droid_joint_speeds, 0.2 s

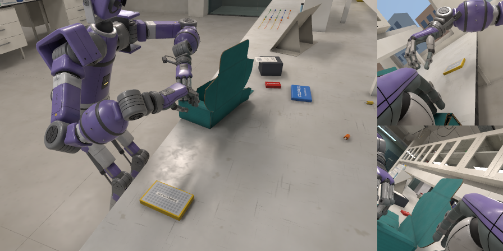R joints 53 47 -2 104 105 -63 -42, 526 -199 1055, 33 56 -76, 39 66 64, 14, tips 15 32 125, 21 61 125, 4 61 126, -12 62 122. L joints 112 48 -93 127 58 -30 29, 437 -34 992, 17 -35 -92, -38 84 -39, 40, tips 15 -20 124, 21 -74 126, 3 -75 125, -12 -75 122. Torso joints 412. Base. Camera 807 -912 1479, -31 78 -55, 94 35 -2

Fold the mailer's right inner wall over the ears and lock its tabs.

[0.67, -0.34, -0.28, -0.90, 0.04, -0.19, -0.43, 0.88, -0.002, -0.012, 0.005, 0.000, 0.009, 0.002, 0.000, 0.005, 0.001, 0.000, 0.000, 0.000, 0.00, 0.01, 0.00, 0.01, 0.00, 0.00, 0.00, 0.61, 0.000, 0.000, 0.000, 0.000, 0.000, 0.000, 0.000, 0.000, 0.000, 0.000, 0.000, 0.000, 0.000, 0.000, 0.000, 0.00]
